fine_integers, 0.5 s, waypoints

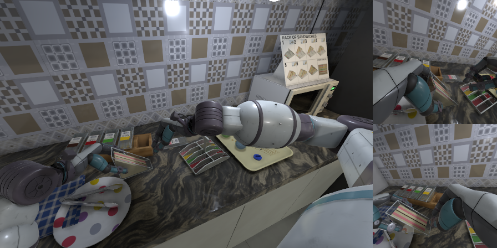R 594 -194 194, 16 59 -79, 97 -26 0, 0, tips 21 44 153, 24 72 155, 9 54 92. L 622 -64 158, -15 -71 -69, -98 20 1, 51, tips 22 -22 153, 30 -94 155, 6 -93 155. Base. Head -34 35. Camera 175 -50 595, 68 -46 -57, -56 -83 0
59363,-19358,19401,-21042,-16065,-7162,0,2099,4386,15337,2407,7198,15500,862,5418,9218,62150,-6439,15786,15381,-18832,6492,5128,2193,-2174,15329,2962,-9372,15468,607,-9314,15471,0,0,0,-5980,6073

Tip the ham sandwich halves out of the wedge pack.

59616,-17858,17758,-20267,-15421,-7994,0,2093,4327,15363,2356,7302,15520,863,5435,9287,62106,-6468,19371,17206,-21089,4245,3683,2566,-6046,14234,2977,-6749,14854,590,-7897,15125,-3,-10,3,-5980,6073
